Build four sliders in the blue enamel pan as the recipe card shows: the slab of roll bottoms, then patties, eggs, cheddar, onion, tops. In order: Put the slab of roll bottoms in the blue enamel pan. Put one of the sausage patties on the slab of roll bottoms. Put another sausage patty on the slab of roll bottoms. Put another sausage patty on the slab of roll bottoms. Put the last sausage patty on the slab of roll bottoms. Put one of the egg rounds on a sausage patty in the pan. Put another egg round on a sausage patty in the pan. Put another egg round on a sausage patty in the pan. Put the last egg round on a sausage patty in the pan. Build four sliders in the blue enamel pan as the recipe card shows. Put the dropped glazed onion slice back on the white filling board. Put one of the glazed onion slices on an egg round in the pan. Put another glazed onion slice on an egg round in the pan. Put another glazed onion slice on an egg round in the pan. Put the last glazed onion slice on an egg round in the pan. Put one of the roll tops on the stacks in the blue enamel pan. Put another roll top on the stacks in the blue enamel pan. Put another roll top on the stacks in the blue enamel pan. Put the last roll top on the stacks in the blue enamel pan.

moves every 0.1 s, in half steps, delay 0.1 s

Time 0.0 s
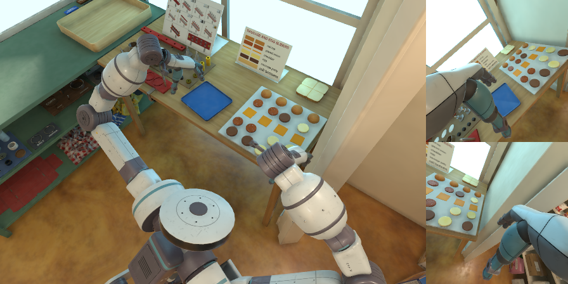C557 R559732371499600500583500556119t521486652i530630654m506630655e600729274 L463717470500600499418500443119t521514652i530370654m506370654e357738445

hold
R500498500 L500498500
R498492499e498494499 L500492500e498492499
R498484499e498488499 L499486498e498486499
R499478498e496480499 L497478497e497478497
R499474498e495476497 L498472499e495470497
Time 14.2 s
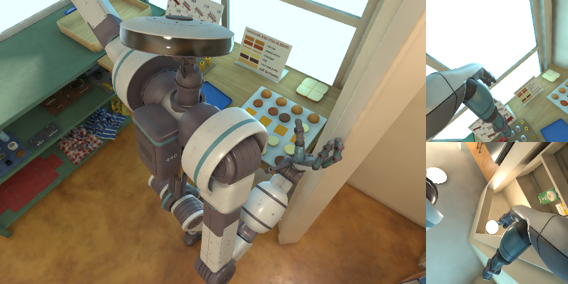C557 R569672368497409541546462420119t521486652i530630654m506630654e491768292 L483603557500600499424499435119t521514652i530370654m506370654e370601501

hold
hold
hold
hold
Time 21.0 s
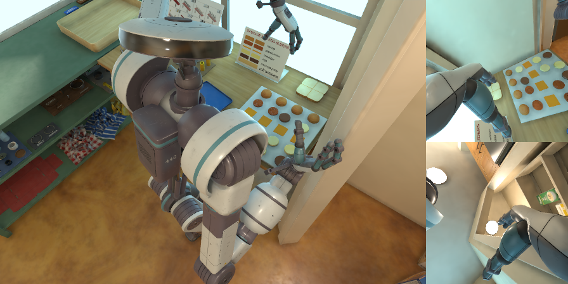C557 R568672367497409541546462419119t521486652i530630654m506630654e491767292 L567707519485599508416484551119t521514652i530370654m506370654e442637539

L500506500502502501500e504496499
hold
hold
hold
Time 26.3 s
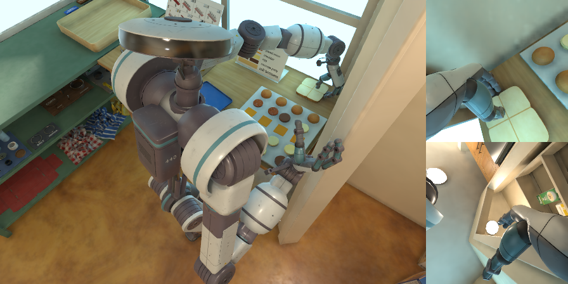C557 R568672367497409541546462420119t521486652i530630654m506630654e491767292 L635778513474594521426467559043t521474654i534410655m509410654e528683497

hold
L500502500
L500508500
L500510500
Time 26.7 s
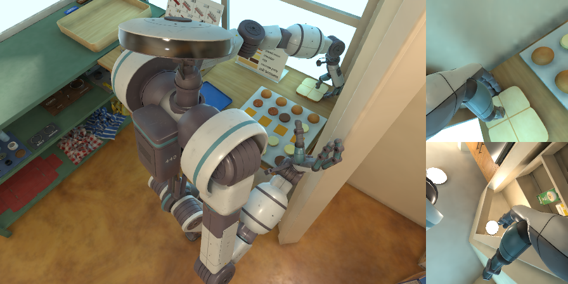C557 R568672368497409541546462420119t521486652i530630654m506630654e491767292 L634778513474594521426467559043t521474654i534410655m509410654e528683497

L502510501
L502510501
L500512500
L498512499
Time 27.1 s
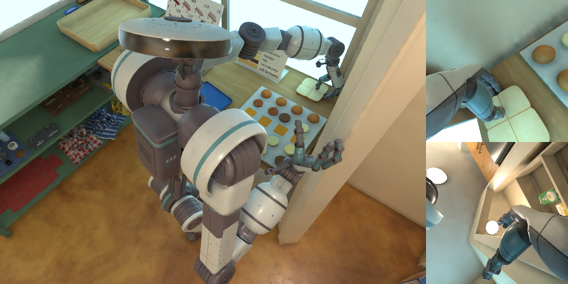C557 R568672368497409541546462420119t521486652i530630654m506630654e491767292 L635780513474594521426467559043t521474654i534410655m509410654e529685496

L500510500
L500500500
hold
Li500498500
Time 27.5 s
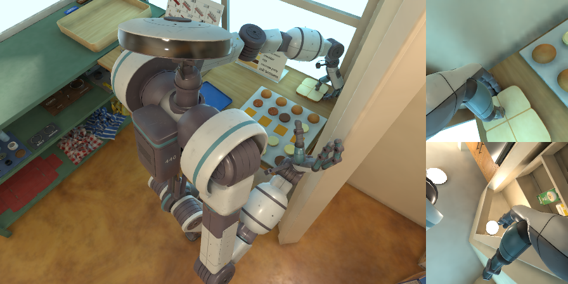C557 R568672367497409541546462420119t521486652i530630654m506630654e491767292 L635781513475594521426467559043t521474654i533412654m509410654e529686495

Li500499500
hold
hold
L498500501495500495500t500498500
L495502503489500489500i500501500m500502500
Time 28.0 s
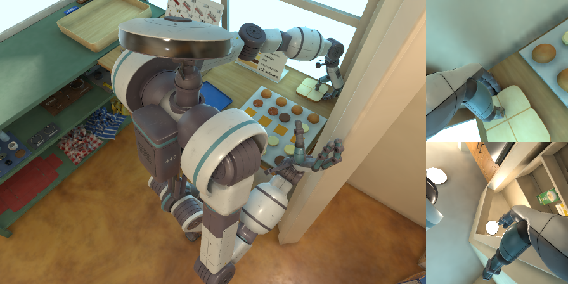C557 R568672367497409541546462420119t521486652i530630654m506630654e491767292 L635781513474594521426467559043t521474654i533411654m509410654e529685496

L495502505487500486500t500496499m500501500
L495502505491500487500t500493499i500503500m500503500
L497502503t500498500
L498504501t500498500i500501500m500501500
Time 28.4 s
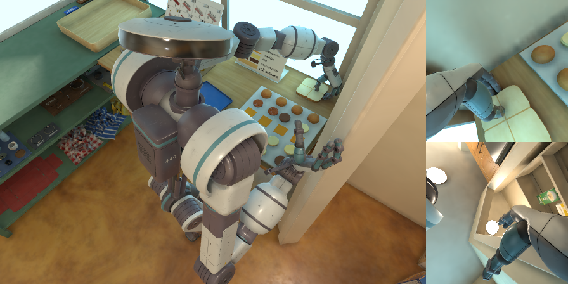C557 R568672368497409541546462420119t521486652i530630654m506630654e491767292 L634782514483597514424478561038t522470653i533412654m509412654e523687502

L500502500499500502500t500494499i500503499m500504499
L498502501t501487497i499506499m500506498
L497500503498500499500t501485497i499507499m500507498
L497498505497500495500t501487497i499506499m500506498
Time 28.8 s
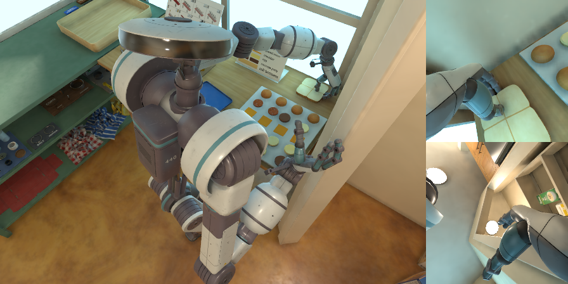C557 R569672367497409541546462419119t521486652i530630654m506630654e491767292 L634782514483597514424478561030t522466652i533415654m509415654e522687502

L495498503492500492500t501489498i500505499m500505499
L495498503489500489500i500505499m500505499
L495498505489500487500
L495496505490500485500i500504500m500504500
